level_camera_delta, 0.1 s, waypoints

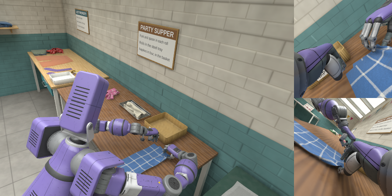R 201 910 917, -27 85 45, -52 -52 67, 28, tips 15 25 124, 21 69 126, 4 68 126, -12 69 121. L 129 893 1032, 30 94 16, -83 34 -44, 0, tips 21 -44 80, 17 -48 125, 6 -43 75, -10 -40 66. Base. Camera 937, 3 46 89, 100 -7 0

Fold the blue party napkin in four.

R500499500499500499500t500500500i500500500m500501500r500500500 L497495498500500500500t500500500i500500500m500500500r500500501 B500500500
